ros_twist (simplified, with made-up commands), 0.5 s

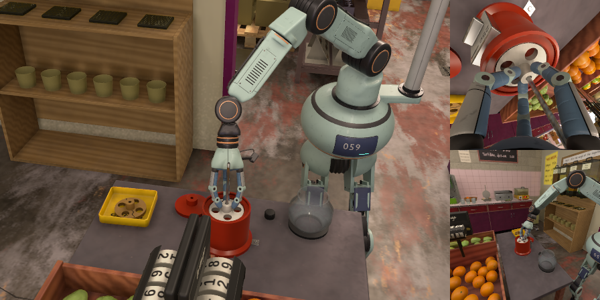R 445 -454 895, 45 1 -89, 89 1 45, 21, tips 0 -16 147, 19 7 152, -18 6 151. Camera 1507 -501 1786, -83 3 -56, 1 100 3

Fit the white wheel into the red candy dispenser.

twist: {linear: {x: 0.000, y: 0.000, z: 0.000}, angular: {x: 0.00, y: 0.00, z: 0.02}}
gripper: {position: 0.039}
thumb: {thumb_x: 0.000, thumb_y: -0.018, thumb_z: -0.001}
index: {index_x: 0.043, index_y: 0.020, index_z: 0.006}
middle: {middle_x: -0.045, middle_y: 0.017, middle_z: 0.008}
